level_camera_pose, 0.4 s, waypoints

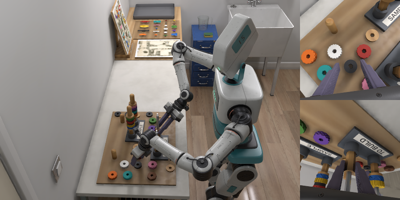R 3 1237 1281, -64 70 -32, 45 -1 -89, 29. L -117 1277 1096, -28 93 25, 67 0 74, 60. Base. Camera 1335, -2 62 78, 100 4 0
R501809570436570468545499411029 L471819524472593525567500574060 B500500500

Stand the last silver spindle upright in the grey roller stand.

R501814570437571469544500410000
